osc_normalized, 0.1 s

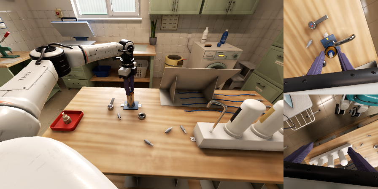R 418 -268 480, 0 0 -100, 0 100 0, 128. L 550 428 130, 0 0 -100, 97 24 0, 47. Head 35 38. Camera 140 50 533, 64 45 -62, 58 -82 0

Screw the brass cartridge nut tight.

[0.000, 0.000, 0.000, 0.000, 0.000, 0.000, -1.00, 0.000, 0.000, 0.000, 0.000, 0.000, 0.000, 0.89, 0.000, 0.000]
